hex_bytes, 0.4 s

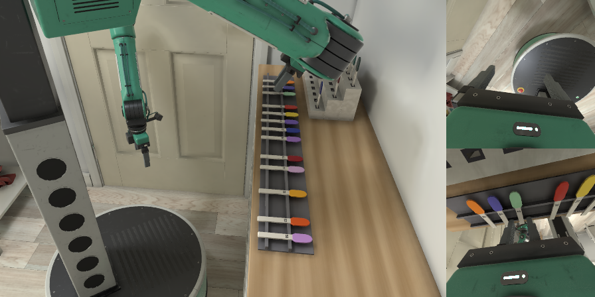R 176 526 989, -47 88 6, -11 2 -99, 27. L -308 886 1077, 0 100 0, 47 0 -88, 110. Camera 1412, 1 62 78, 100 -1 0

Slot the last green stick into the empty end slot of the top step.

8427FE888800800800C16800800800800800800000
